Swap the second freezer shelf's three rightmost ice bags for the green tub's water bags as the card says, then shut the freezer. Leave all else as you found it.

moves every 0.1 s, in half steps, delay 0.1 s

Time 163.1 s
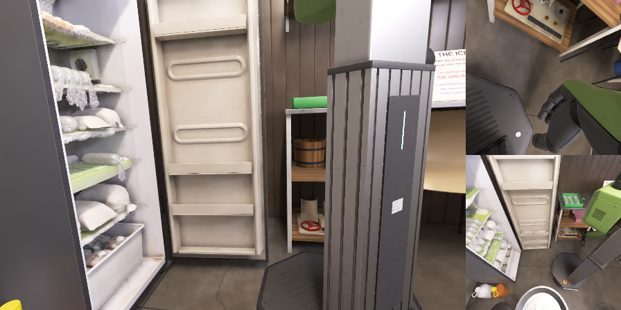C511 R622584479488579440552556564025t515527624i521567625m504567626r487568622e639477446

R534422573504498485500
R534422573504498483500
R534422573505498482500
R532422573505498482500
R534422573507500482500
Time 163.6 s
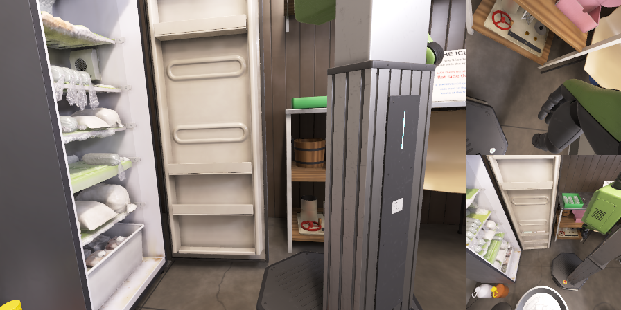C511 R632562500502583445559544568025t515527624i521567625m504567626r487568622e650474453

R534422573509500481500
R533420571509500481500
R533420571510500483500
R534420573512500482500
R534422573512502482500
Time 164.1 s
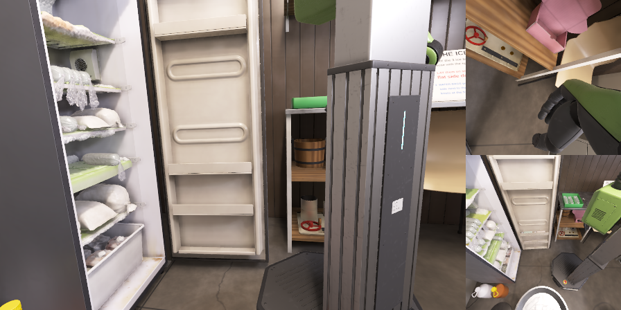C511 R640543517514586452565529571025t515527624i521567625m504567626r487568622e659470466

R533422571514504481500
R533422571514504481500
R534422573515504480500
R533422575516506482500
R533424575519508483500
